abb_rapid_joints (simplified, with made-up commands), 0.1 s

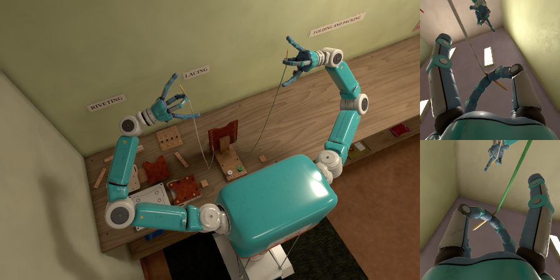R joints 77 73 -15 100 -21 44 91, 342 -184 718, 2 97 24, -88 -10 46, 0, tips 0 -5 111, 80 0 120, 0 7 112, -83 0 119. L joints 107 91 -65 99 22 48 56, 349 194 719, 0 -97 23, 88 -11 -46, 0, tips 0 6 111, 80 0 120, 0 -6 111, -79 0 120. Torso joints 521. Base. Camera -244 330 1379, 51 -17 -84, -40 -92 -5
T_ROB_R: MoveAbsJ [76.6,73.2,-14.7,100.3,-21.2,44.4,91.1], v10, fine, tool0;
T_ROB_R: g_MoveTo 0.0;
T_ROB_R: Set_thumb [0.0,-5.5,111.4];
T_ROB_R: Set_index [79.5,0.0,119.6];
T_ROB_R: Set_middle [0.0,6.6,111.5];
T_ROB_R: Set_ring [-82.8,0.0,118.9];
T_ROB_L: MoveAbsJ [106.7,91.0,-64.7,98.8,22.0,48.2,55.7], v10, fine, tool0;
T_ROB_L: g_MoveTo 0.0;
T_ROB_L: Set_thumb [0.0,5.9,110.9];
T_ROB_L: Set_index [79.6,0.0,119.7];
T_ROB_L: Set_middle [0.0,-6.4,111.2];
T_ROB_L: Set_ring [-79.3,0.0,119.8];
Set_torso [521.3];
Set_base [0.0,0.0,0.0];

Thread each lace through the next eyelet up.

T_ROB_R: MoveAbsJ [72.5,72.1,-17.1,103.1,-24.0,46.7,89.6], v400, fine, tool0;
T_ROB_R: g_MoveTo 0.4;
T_ROB_R: Set_thumb [0.0,-1.5,108.3];
T_ROB_R: Set_index [79.6,0.0,119.5];
T_ROB_R: Set_middle [0.0,0.0,106.8];
T_ROB_R: Set_ring [-86.5,0.0,115.7];
T_ROB_L: MoveAbsJ [105.0,90.0,-69.0,101.8,18.6,49.1,53.2], v400, fine, tool0;
T_ROB_L: g_MoveTo 0.5;
T_ROB_L: Set_thumb [0.0,2.2,108.0];
T_ROB_L: Set_middle [0.0,-2.2,108.1];
T_ROB_L: Set_ring [-80.3,0.0,119.7];
Set_torso [519.7];
Set_base [0.2,0.0,0.0];
